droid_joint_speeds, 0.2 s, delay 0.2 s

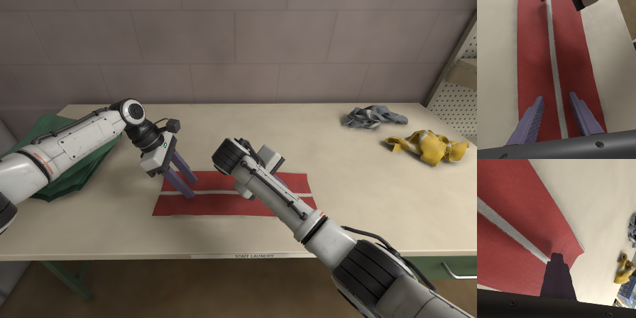R joints 51 -7 -47 60 -12 -104 -1, 615 -124 846, 39 -54 -75, 43 -61 67, 0. L joints 73 23 -72 48 95 -78 -70, 616 138 845, 1 -43 -90, -100 -1 0, 50. Torso joints 356. Base. Head 0 40. Camera 155 0 1334, 77 0 -64, 0 -100 0

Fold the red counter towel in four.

[0.00, 0.00, 0.00, -0.02, 0.00, 0.03, 0.00, 1.00, -0.02, -0.02, 0.00, -0.02, -0.01, 0.02, -0.01, 0.61, 0.000, 0.000, 0.000, 0.00, 0.00, 0.00]
